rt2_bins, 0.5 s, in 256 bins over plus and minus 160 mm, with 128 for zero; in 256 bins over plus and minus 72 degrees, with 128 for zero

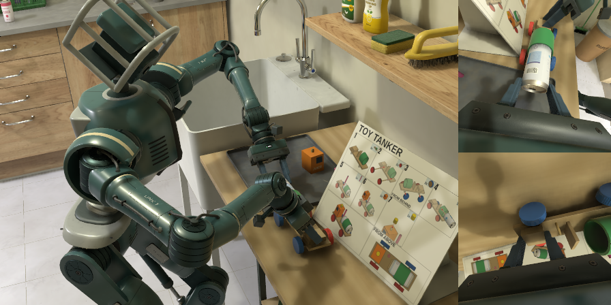R 515 -58 53, 45 28 -85, -53 85 1, 39. L 395 147 70, 39 -63 -68, -85 -53 0, 50. Base. Camera 652 -1309 1005, -23 84 -49, 97 22 -7

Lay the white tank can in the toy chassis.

0 128 128 128 128 128 128 189 147 97 128 128 128 128 144 128 128 128
